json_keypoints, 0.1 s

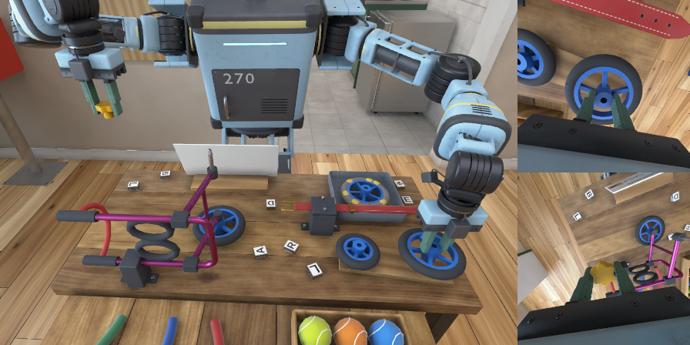R 420 -315 1120, 1 0 -100, 14 99 0, 36. L 583 400 862, 0 0 -100, 2 100 0, 29. Base. Camera 1026 21 1407, -80 -1 -61, -1 100 -1
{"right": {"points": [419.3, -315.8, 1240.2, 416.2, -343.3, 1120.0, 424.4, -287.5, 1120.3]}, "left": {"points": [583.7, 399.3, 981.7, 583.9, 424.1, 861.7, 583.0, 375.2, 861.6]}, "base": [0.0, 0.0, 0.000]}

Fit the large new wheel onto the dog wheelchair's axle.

{"right": {"points": [419.1, -315.7, 1240.1, 418.5, -325.9, 1120.0, 421.6, -304.8, 1120.1]}, "left": {"points": [583.9, 399.4, 1026.7, 583.7, 410.2, 906.7, 583.3, 389.1, 906.7]}, "base": [-0.2, -0.1, 0.000]}
